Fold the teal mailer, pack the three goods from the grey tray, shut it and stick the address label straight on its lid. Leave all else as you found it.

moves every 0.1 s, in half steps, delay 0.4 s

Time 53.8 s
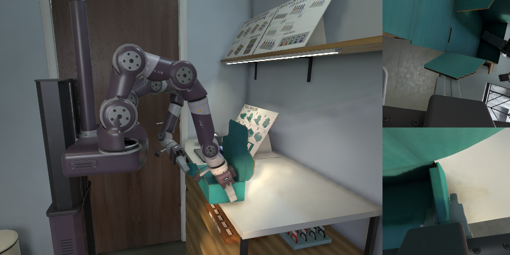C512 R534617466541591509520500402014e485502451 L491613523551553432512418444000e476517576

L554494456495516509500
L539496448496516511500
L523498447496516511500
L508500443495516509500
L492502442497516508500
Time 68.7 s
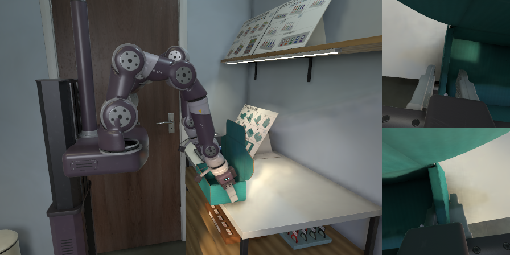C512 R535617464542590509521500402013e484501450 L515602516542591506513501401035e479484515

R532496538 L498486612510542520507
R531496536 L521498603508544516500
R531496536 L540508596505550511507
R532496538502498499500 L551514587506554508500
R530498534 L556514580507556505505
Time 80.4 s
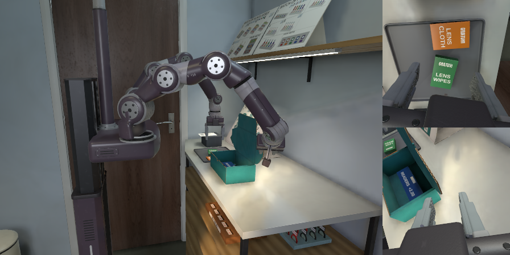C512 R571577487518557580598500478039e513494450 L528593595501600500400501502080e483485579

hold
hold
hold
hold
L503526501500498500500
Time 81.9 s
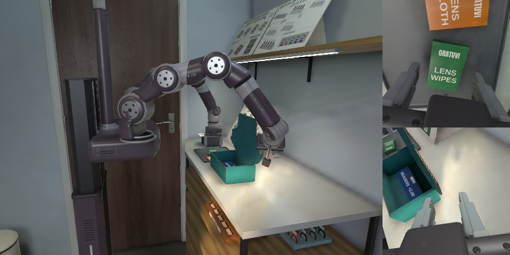C512 R571577487518557580598500478039e513494450 L528613606499600500400499502080e489501587

L497500499500500500495
hold
L500498500500500500495
hold
L497498499500500500495
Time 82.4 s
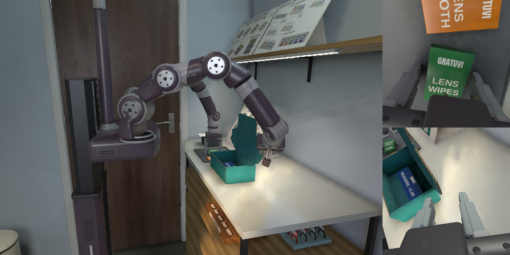C512 R571577487518557580598500478039e513494450 L528619606500600500400500502075e490506588

hold
L497498499500500500495
hold
L498498501500500500495
hold
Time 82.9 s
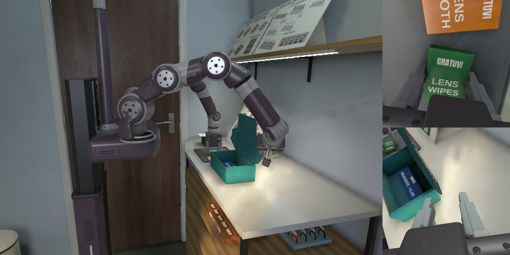C512 R571577487518557580598500478039e513494450 L528619606500600500400500502060e490506588

L498496501500500500495
L497486499
L497470499
L498434501
L499400498
L501388479500498500500
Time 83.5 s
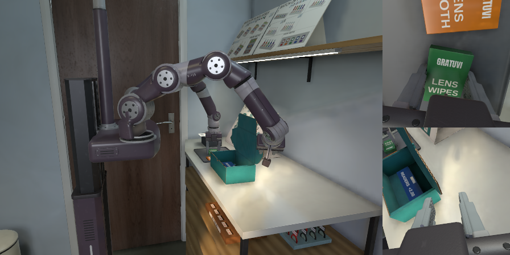C512 R571577487518557580598500478039e513494450 L528619606499600500400499502056e490506588

L508400456500496500500
L515438424498494501500
L520472399498492501500
L522492385497492499500
L523498382499490498500
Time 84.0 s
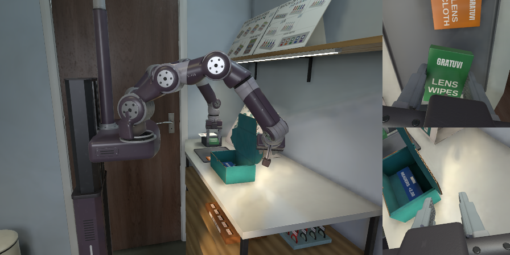C512 R571577487518557580598500478039e513494450 L529598603501600501400501501056e485492585

L523500382499490498500
L523500382497490499500
L521500383496490497500
L523502382496490497500
L523502382499492498500
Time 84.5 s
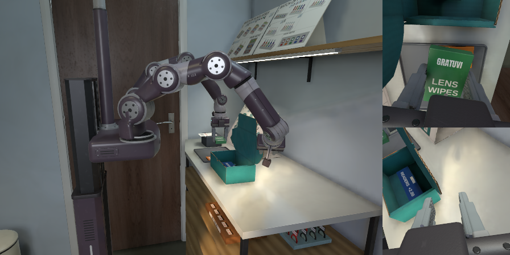C512 R571577487518557580598500478039e513494450 L535592576501600501400501493056e486485569

L523502382499492498500
L523500382496490497500
L522500389496490497500
L516500417
L509500449
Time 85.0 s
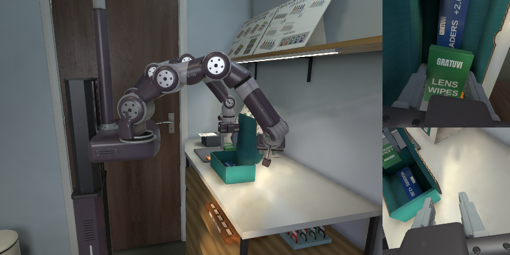C512 R571577487518557580598500478039e513494450 L542593546502600500401502485056e489488552

L503500479
L499500494
hold
hold
hold
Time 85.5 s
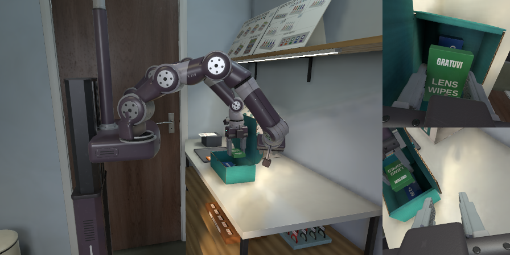C512 R571577487518557580598500478039e513494450 L547593524503600499402503480056e492493539

hold
hold
L497498504
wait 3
L496526502501500502500
L496554502502500504500
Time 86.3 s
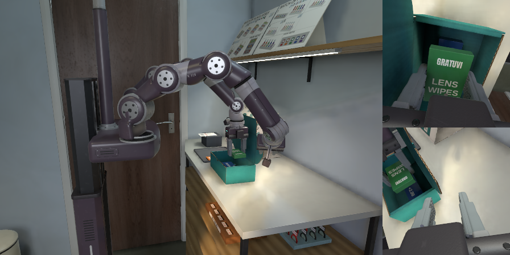C512 R571577487518557580598500478039e513494450 L547593524503600499402503480056e492494539

L496568502502500504500
L496564502502500504500
L496552502
L496538502
L495524503
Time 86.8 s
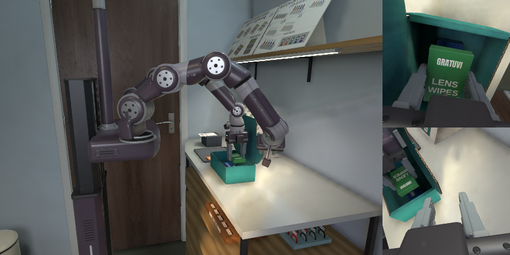C512 R571577487518557580598500478039e513494450 L547601524501600500402501480056e494498538

L496512502499500498516
hold
hold
hold
L499492503
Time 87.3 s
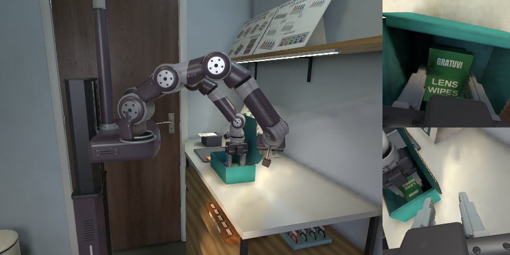C512 R571577487518557580598500478039e513494450 L547612524500600501402500480056e497508537

L499460503499500498500
L496424506
L487408528499498498500
L477416558
L466446590
L457478614499498503507
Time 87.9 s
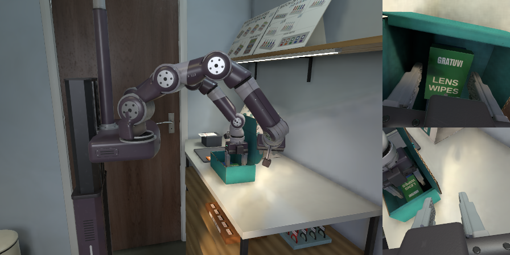C512 R571577487518557580598500478039e513494450 L547610524500600500402500480072e496506538

L453494623
L453498623501498502507
L453498623
L453498623504498503507
L454504620
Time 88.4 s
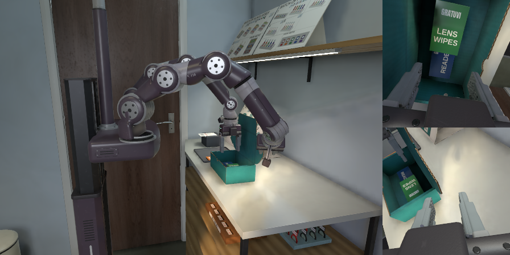C512 R571577487518557580598500478039e513494450 L540593544501600499402501478079e488487552

L457508609501498502500
L471506569
L486500527
L495498504
hold
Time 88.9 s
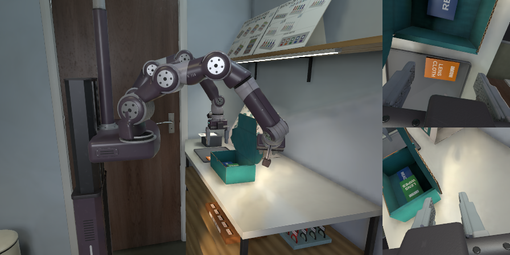C512 R571577487518557580598500478039e513494450 L529594572500600500403500477093e484483566

hold
hold
L504524503
L510550502
L511562499500498500500
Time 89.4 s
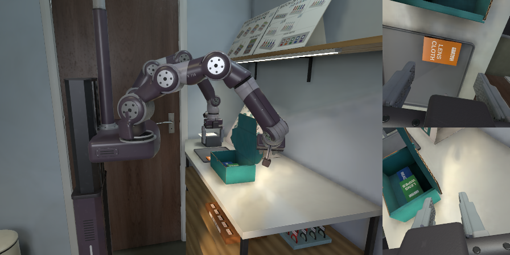C512 R571577487518557580598500478039e513494450 L525594581500600500403500476093e482483571

L509562500
L505562502
L503560501
L500550500
L500538500
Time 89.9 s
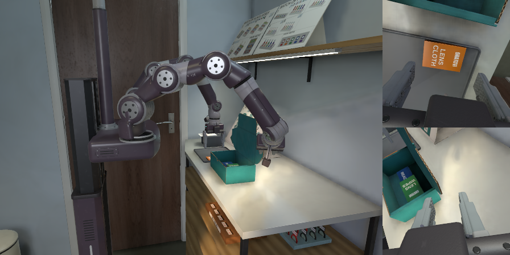C512 R571577487518557580598500478039e513494450 L527603581499600500403499476093e487490572

L500522500
L498512501
hold
hold
hold
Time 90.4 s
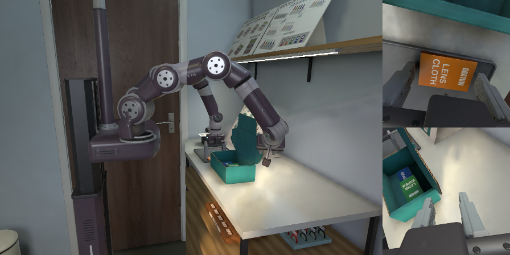C512 R571577487518557580598500478039e513494450 L528617581499600500403499475093e492501573

L498498501500500500495
hold
hold
L497498499500500500495
hold
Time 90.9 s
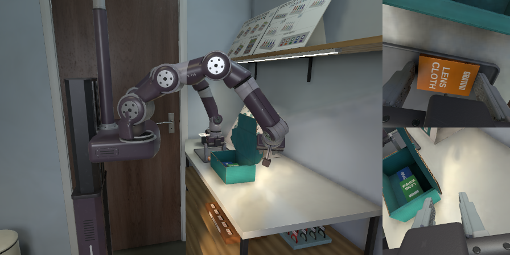C512 R571577487518557580598500478039e513494450 L528619582500600500403500475093e493502573

L498498501500500500495
hold
L498498501500500500495
L498492501
L497482499500500500505
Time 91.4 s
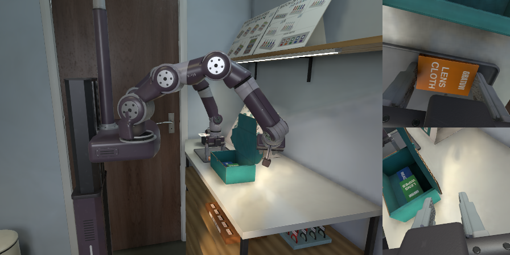C512 R571577487518557580598500478039e513494450 L528619581500600500403499475084e493502573

L497456499
L498422501
L500402496500500500500
L504398485
L510416462500502500500
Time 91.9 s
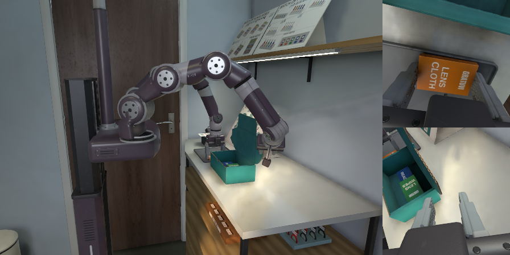C512 R571577487518557580598500478039e513494450 L528617581499600500403499475083e492501573

L522450431500504500500
L529478408499504503500
L533492402
L534500399497504499500
L532502400499504498500
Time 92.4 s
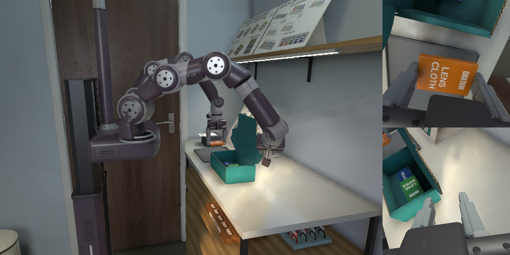C512 R571577487518557580598500478039e513494450 L531593573501600501403501477083e485484566

L527502414
L518502440
L509500467
L503498488
L499498498
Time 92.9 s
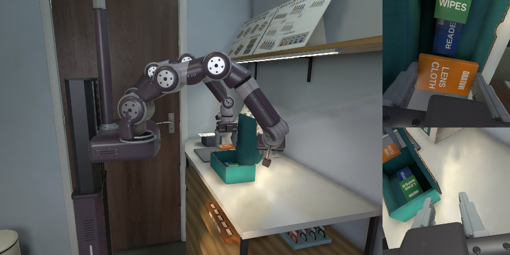C512 R571577487518557580598500478039e513494450 L540593550499600501402500479083e489487554

hold
hold
L498526501
L496554502
L496570502
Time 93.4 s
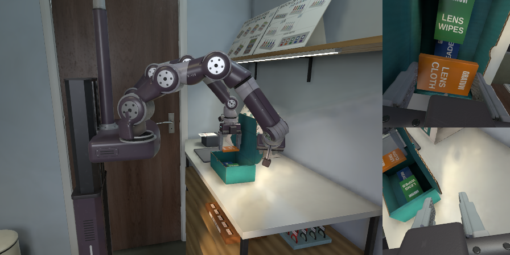C512 R571577487518557580598500478039e513494450 L542593544500600500402500479083e490490550

L499566503
L497552504
L495540503
L496524502
L498512501499500498511
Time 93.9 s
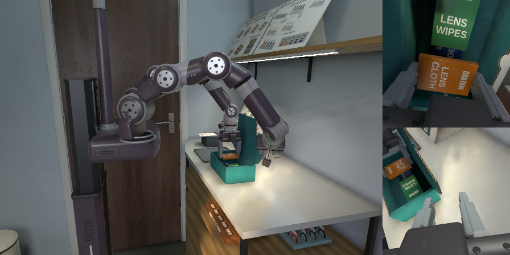C512 R571577487518557580598500478039e513494450 L542604544499600500402499479083e493496549

hold
L498500501500500500500
hold
L496494502
L496468502
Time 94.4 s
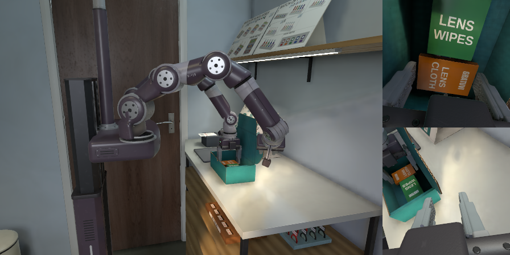C512 R571577487518557580598500478039e513494450 L542612544500600500402500479094e496503549

L498442501
L498428501
L496426506501500497495
L494422534515496484500
L489424565525488468500
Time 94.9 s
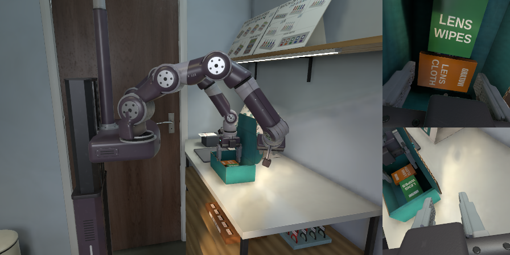C512 R571577487518557580598500478039e513494450 L542608544500600500402500479094e495501549

L483440593521480461495
L475462610509476463500
L471476616492472464495e453460563
Re501500502 L473480611480470463500e461466572
L485480603475470461495
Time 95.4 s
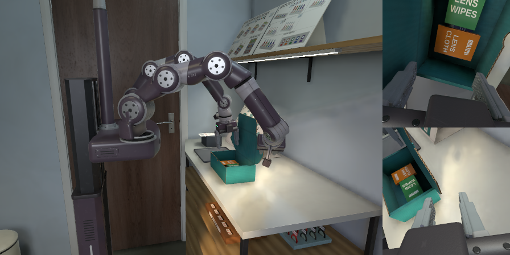C512 R571577487518557580598501478039e513494450 L541589553516598511405518475083e486484550

L502480592474472459500
L525478575471478458495
L546478553468486457500
L552482530459494462495
L549484514452502470500
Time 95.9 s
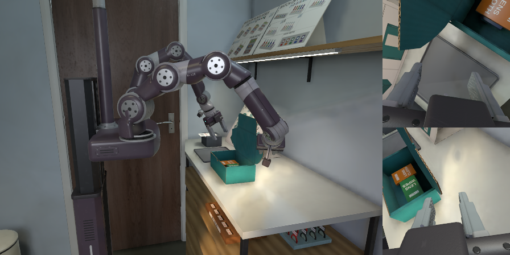C512 R571577487518557580598500478039e514494450 L536583581545589507426542448074e474474566

L538486504448510479495
L530488499447516488500
L522490494450524497495
L513492494454532506500
L503496492462538518495
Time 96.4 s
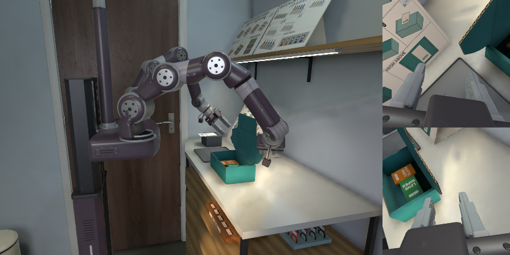C512 R571577487518557580598500478039e513494450 L547579591571569483444540427058e476477584

L497498493474538524500
L496500495486526518495
hold
L497498499500502500496
hold
